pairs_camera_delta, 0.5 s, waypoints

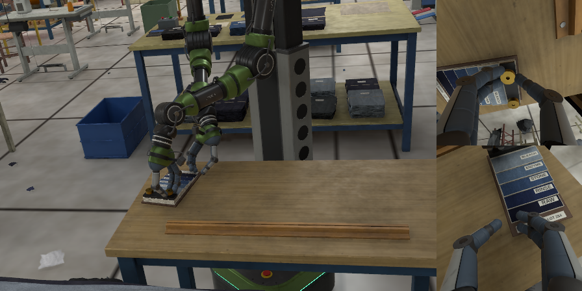R -64 77 1651, -28 95 -13, -82 -17 55, 24, tips 0 -21 145, 12 20 147, -12 20 147. L -153 136 1510, 14 88 45, -57 44 -69, 16, tips 0 17 145, 12 -16 146, -12 -16 146. Base. Camera 1670, -12 -89 -44

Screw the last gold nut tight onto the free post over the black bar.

R: position x=+1 y=+4 z=+4 rotation rx=+0.2 ry=+0.1 rz=-0.4 grip=+3 thumb thumb_x=+0 thumb_y=+0 thumb_z=+0 index index_x=+0 index_y=+0 index_z=+0 middle middle_x=+0 middle_y=+5 middle_z=+2 | L: position x=+0 y=+1 z=+0 rotation rx=-0.7 ry=-5.9 rz=-2.8 grip=+5 thumb thumb_x=+0 thumb_y=+3 thumb_z=+0 index index_x=+0 index_y=-3 index_z=+0 middle middle_x=+0 middle_y=-3 middle_z=+0 | base forward=+0 left=+0 turn_left=+0.0
